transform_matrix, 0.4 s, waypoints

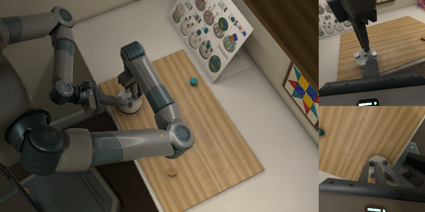R 504 -28 73, -1 0 -100, -99 -10 1, 18. L 433 -23 72, 73 -31 -61, -39 -92 0, 0. Base. Camera 34 -846 1534, 30 42 -86, 79 -61 -2
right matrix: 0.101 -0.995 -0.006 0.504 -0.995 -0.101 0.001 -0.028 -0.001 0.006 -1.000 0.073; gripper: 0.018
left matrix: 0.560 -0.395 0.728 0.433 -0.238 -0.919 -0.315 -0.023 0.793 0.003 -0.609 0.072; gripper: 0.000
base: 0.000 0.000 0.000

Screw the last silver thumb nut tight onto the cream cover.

right matrix: 0.097 -0.995 -0.009 0.503 -0.995 -0.097 0.000 -0.028 -0.001 0.009 -1.000 0.072; gripper: 0.033
left matrix: 0.568 -0.394 0.723 0.433 -0.246 -0.919 -0.308 -0.023 0.786 -0.003 -0.619 0.069
